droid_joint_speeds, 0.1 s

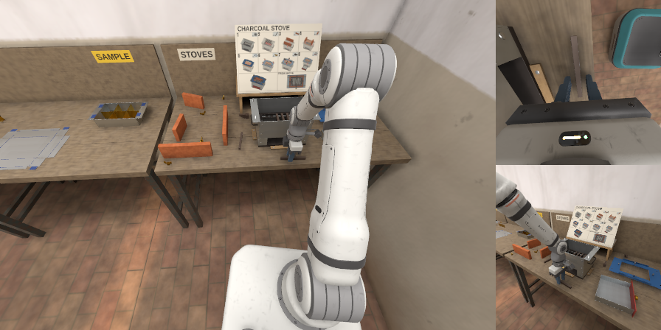R joints -2 37 106 0 38 -94, 584 20 21, 0 0 -100, -99 -11 0, 28. Torso joints 469. Base. Camera -1 158 674, 62 6 -78, 10 -100 0

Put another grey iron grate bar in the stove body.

[0.00, 0.03, 0.00, 0.00, -0.02, 0.00, 0.74, 0.000, 0.000, 0.000, 0.00]
